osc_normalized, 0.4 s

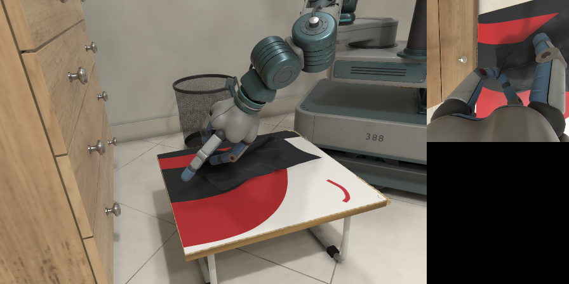R 328 621 276, 56 -2 -83, -83 3 -56, 0, tips 0 -6 160, 97 0 156, 0 12 160, -97 0 156. Camera 13 1151 609, 45 -78 -44, -88 -47 -6

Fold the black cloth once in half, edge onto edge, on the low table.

[-0.045, 0.024, -0.057, 0.001, -0.123, 0.049, 1.00, 0.000, 0.000, 0.000, 0.000, 0.000, 0.000, 0.000, 0.000, 0.000, 0.000, 0.000, 0.000]
